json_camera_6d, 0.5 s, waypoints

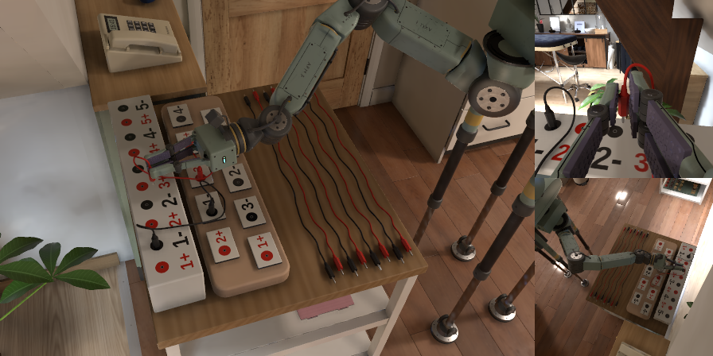R -209 -21 1002, -89 35 -28, -45 -67 59, 11. Base. Camera 920, 4 -66 -75
{"arm": {"position": [-0.209, -0.021, 1.002], "rotation": [-0.014, -0.652, -0.758, -0.451, -0.673, 0.587], "gripper": 0.011}, "base": [0.000, 0.000, 0.000]}

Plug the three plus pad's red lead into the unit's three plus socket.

{"arm": {"position": [-0.236, -0.021, 1.037], "rotation": [-0.037, -0.650, -0.759, -0.325, -0.710, 0.624], "gripper": 0.000}, "base": [0.000, 0.000, 0.000]}
